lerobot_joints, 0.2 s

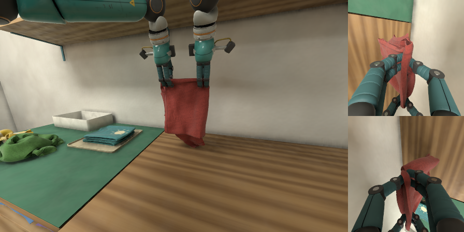R joints 114 18 -83 50 78 -72 -121, 664 58 301, 57 0 -82, -82 -1 -57, 0, tips 0 -8 144, 12 8 147, -12 8 147. L joints 95 54 -64 81 -111 78 49, 663 194 302, 57 0 -82, 82 1 57, 2, tips 0 11 145, 12 -8 147, -12 -8 147. Torso joints 480. Base. Head 18 14. Camera 197 28 285, 92 29 -24, 30 -95 0
{"right_j1.pos": 114.2, "right_j2.pos": 18.0, "right_j3.pos": -83.3, "right_j4.pos": 50.4, "right_j5.pos": 78.1, "right_j6.pos": -72.5, "right_j7.pos": -120.6, "right_grip.pos": 0, "right_thumb_x.pos": 0.0, "right_thumb_y.pos": -7.9, "right_thumb_z.pos": 144.0, "right_index_x.pos": 11.5, "right_index_y.pos": 8.1, "right_index_z.pos": 147.4, "right_middle_x.pos": -11.5, "right_middle_y.pos": 8.4, "right_middle_z.pos": 146.6, "left_j1.pos": 94.6, "left_j2.pos": 54.0, "left_j3.pos": -63.6, "left_j4.pos": 80.8, "left_j5.pos": -110.8, "left_j6.pos": 77.6, "left_j7.pos": 48.8, "left_grip.pos": 2, "left_thumb_x.pos": 0.0, "left_thumb_y.pos": 11.3, "left_thumb_z.pos": 145.4, "left_index_x.pos": 11.5, "left_index_y.pos": -8.0, "left_index_z.pos": 146.6, "left_middle_x.pos": -11.5, "left_middle_y.pos": -8.4, "left_middle_z.pos": 147.1, "t1.pos": 480.4, "forward.pos": 0.0, "left.pos": 0.0, "turn_left.pos": 0.0, "pan.pos": 17.5, "tilt.pos": 14.2}

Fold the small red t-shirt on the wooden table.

{"right_j1.pos": 112.5, "right_j2.pos": 19.7, "right_j3.pos": -84.6, "right_j4.pos": 58.0, "right_j5.pos": 75.5, "right_j6.pos": -71.7, "right_j7.pos": -114.1, "right_grip.pos": 0, "right_thumb_x.pos": 0.0, "right_thumb_y.pos": 15.9, "right_thumb_z.pos": 129.7, "right_index_x.pos": 11.5, "right_index_y.pos": -14.8, "right_index_z.pos": 135.4, "right_middle_x.pos": -11.5, "right_middle_y.pos": -11.7, "right_middle_z.pos": 135.5, "left_j1.pos": 92.3, "left_j2.pos": 56.9, "left_j3.pos": -65.7, "left_j4.pos": 87.3, "left_j5.pos": -112.1, "left_j6.pos": 75.2, "left_j7.pos": 53.1, "left_grip.pos": 0, "left_thumb_x.pos": 0.0, "left_thumb_y.pos": -15.0, "left_thumb_z.pos": 130.2, "left_index_x.pos": 11.5, "left_index_y.pos": 14.0, "left_index_z.pos": 135.1, "left_middle_x.pos": -11.5, "left_middle_y.pos": 14.6, "left_middle_z.pos": 134.7, "t1.pos": 479.4, "forward.pos": -0.3, "left.pos": 0.2, "turn_left.pos": 0.0, "pan.pos": 17.5, "tilt.pos": 14.2}
